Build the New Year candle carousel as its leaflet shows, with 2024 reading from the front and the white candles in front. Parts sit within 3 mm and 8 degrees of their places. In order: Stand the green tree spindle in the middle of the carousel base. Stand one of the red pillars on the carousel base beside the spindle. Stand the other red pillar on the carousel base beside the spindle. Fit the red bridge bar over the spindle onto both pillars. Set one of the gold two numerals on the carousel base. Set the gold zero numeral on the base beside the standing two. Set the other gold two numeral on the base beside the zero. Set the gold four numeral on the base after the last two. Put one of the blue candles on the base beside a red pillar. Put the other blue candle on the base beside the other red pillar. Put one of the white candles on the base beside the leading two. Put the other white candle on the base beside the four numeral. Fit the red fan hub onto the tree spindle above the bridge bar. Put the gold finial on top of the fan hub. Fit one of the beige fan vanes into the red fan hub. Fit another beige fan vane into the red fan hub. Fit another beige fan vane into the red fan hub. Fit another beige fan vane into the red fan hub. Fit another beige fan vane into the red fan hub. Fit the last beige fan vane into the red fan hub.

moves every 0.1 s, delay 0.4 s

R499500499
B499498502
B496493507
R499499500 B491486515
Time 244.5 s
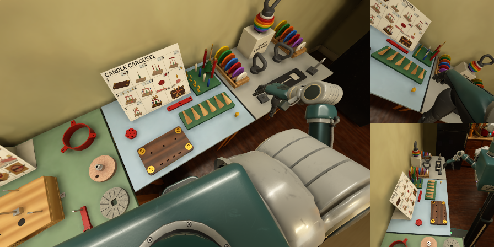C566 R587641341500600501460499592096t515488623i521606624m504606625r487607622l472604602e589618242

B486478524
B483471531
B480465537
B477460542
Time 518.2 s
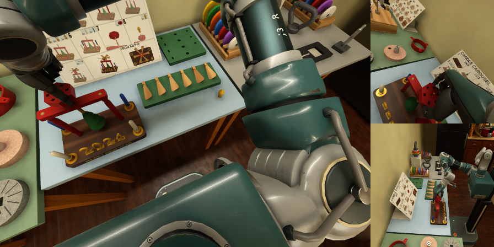C566 R425574307497600499420498560037t516512624i515583625m506544566r490542559l478540553e519526334

Ri500503500m500499503r500499503l500500502
Rm500499505r500499505l500499504
Rm500500505
Rm500500504r500499503l501499503
Rm500500503r500500502
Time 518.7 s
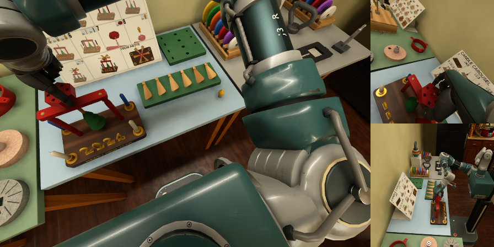C566 R425574307497600499420498560043t516508624i515587625m506544567r490542560l478540554e519526334

Rr500500502l500500502
hold
Rr500499501l500500501
R500498499
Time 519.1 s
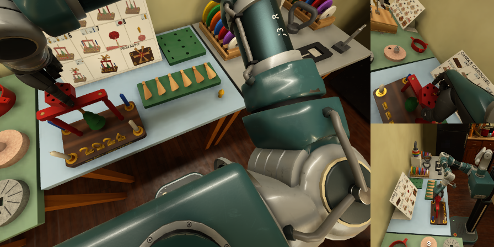C566 R425574307497600499420498560043t516507624i515587625m506543574r490541565l479539559e519526334

R500492499t499500500
R501485499500501500500t499503500i500496500
R505482500500503500500t500509500i500491500
R512483503500508499500t500512500i500487500
R527490508500516499500t500511500i500488500
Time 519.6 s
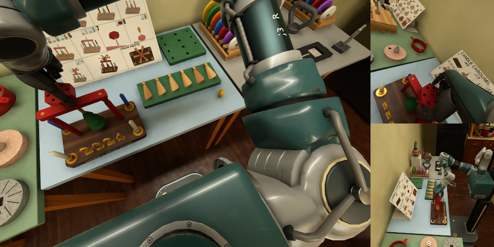C566 R425572307497600499420498560043t515507624i515587625m506544574r490540566l479539560e519525334

R541496513501525499500t500508500i500495500
R552500516501531499500t500501500i500496500e530486498
R556499517501534499500t500502500i500498500e532486497
R558499518501535499500t500499500e532489497
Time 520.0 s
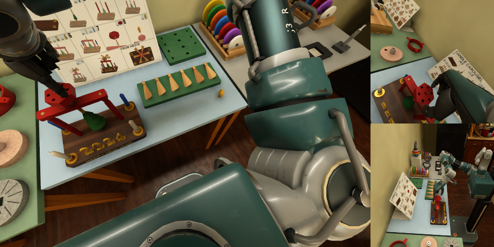C566 R431566309497600499427499569026t515518624i515574625m506544574r490540566l479539560e523521333

R558500518500536499500t500505499i500495499m500500498r500501498l500500498e532489495
R558500518500536498500t500500501i500499500m500500501r499500500l501500500e536477487
R558500518501536498500t500504500i500496500m500500499r500500499l500500499e538469479
R558501517501536498500t500500501i500502500m500500501r500500501l500500501e538469476
